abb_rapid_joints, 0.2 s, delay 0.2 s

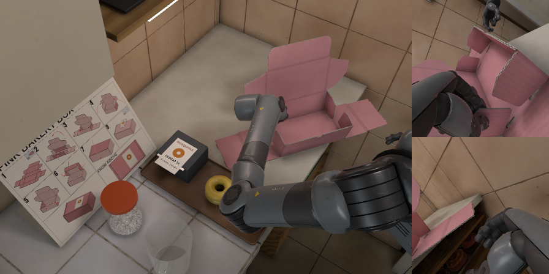R joints -32 11 21 84 124 -44 -38, 342 -355 856, 63 71 -31, 75 -66 1, 45, tips 17 16 123, 26 78 125, 6 78 124, -13 40 67. L joints 33 30 -49 88 71 -47 -73, 580 -4 959, 42 -16 -89, 22 97 -7, 0, tips 17 -41 122, 24 -55 124, 6 -54 123, -14 -43 56. Torso joints 850. Base. Camera -93 639 1995, 54 -32 -78, -51 -86 1
T_ROB_R: MoveAbsJ [-32.0,10.8,20.6,84.5,124.4,-44.2,-38.4], vmax, fine, tool0;
T_ROB_R: g_MoveTo 45.0;
T_ROB_R: Set_thumb [16.8,16.1,123.4];
T_ROB_R: Set_index [26.3,77.6,124.7];
T_ROB_R: Set_middle [5.6,77.7,124.5];
T_ROB_R: Set_ring [-13.1,40.2,67.0];
T_ROB_L: MoveAbsJ [33.4,30.0,-48.7,88.0,70.5,-46.8,-73.2], vmax, fine, tool0;
T_ROB_L: g_MoveTo 0.0;
T_ROB_L: Set_thumb [17.3,-41.2,121.8];
T_ROB_L: Set_index [24.2,-55.2,123.7];
T_ROB_L: Set_middle [5.6,-53.8,122.7];
T_ROB_L: Set_ring [-13.6,-43.2,56.2];
Set_torso [849.7];
Set_base [0.0,0.0,0.0];

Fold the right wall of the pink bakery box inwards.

T_ROB_R: MoveAbsJ [-28.9,14.5,17.1,85.2,124.5,-38.5,-34.6], vmax, fine, tool0;
T_ROB_R: g_MoveTo 44.7;
T_ROB_R: Set_thumb [16.9,16.2,123.3];
T_ROB_R: Set_index [26.5,77.3,124.7];
T_ROB_R: Set_middle [5.6,77.6,124.5];
T_ROB_R: Set_ring [-13.1,40.2,67.1];
T_ROB_L: MoveAbsJ [33.4,29.9,-48.7,87.6,70.8,-46.8,-73.4], vmax, fine, tool0;
T_ROB_L: Set_thumb [22.8,-66.1,109.8];
T_ROB_L: Set_index [23.3,-40.3,116.8];
T_ROB_L: Set_middle [5.6,-43.8,117.7];
T_ROB_L: Set_ring [-13.5,-43.2,56.2];
Set_base [-0.1,0.0,0.0];
